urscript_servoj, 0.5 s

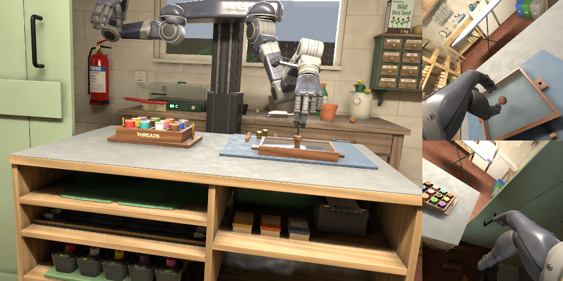R joints 79 94 -47 113 89 -97 34, 405 -310 1280, 0 0 -100, 100 0 0, 96, tips 15 -12 123, 21 106 124, 4 106 125, -13 107 122, -28 104 102. L joints 47 42 -22 74 25 -77 -14, 567 460 998, 0 0 -100, -99 -16 0, 34, tips 15 -22 124, 24 -71 125, 6 -72 126, -10 -40 66, -22 -39 60. Torso joints 687. Base. Camera 1576 576 1115, -92 -35 -18, -36 93 5
servoj([1.3764, 1.6398, -0.8209, 1.9693, 1.5596, -1.7009, 0.5921]) # right
rq_move(0) # right
set_thumb([0.015, -0.012, 0.123]) # right
set_index([0.021, 0.106, 0.124]) # right
set_middle([0.004, 0.106, 0.125]) # right
set_ring([-0.013, 0.107, 0.122]) # right
set_little([-0.028, 0.104, 0.102]) # right
servoj([0.8195, 0.7330, -0.3812, 1.2873, 0.4355, -1.3403, -0.2410]) # left
rq_move(164) # left
set_thumb([0.015, -0.022, 0.124]) # left
set_index([0.024, -0.071, 0.125]) # left
set_middle([0.006, -0.072, 0.126]) # left
set_ring([-0.010, -0.040, 0.066]) # left
set_little([-0.022, -0.039, 0.060]) # left
set_torso([0.687])
set_base([0.000, 0.000, 0.0000])

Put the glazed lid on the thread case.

servoj([0.8186, 0.6686, -0.3835, 1.2366, 0.4235, -1.2379, -0.2790]) # left
rq_move(166) # left
set_ring([-0.010, -0.040, 0.065]) # left
set_little([-0.021, -0.039, 0.060]) # left
set_base([0.000, 0.000, 0.0003])
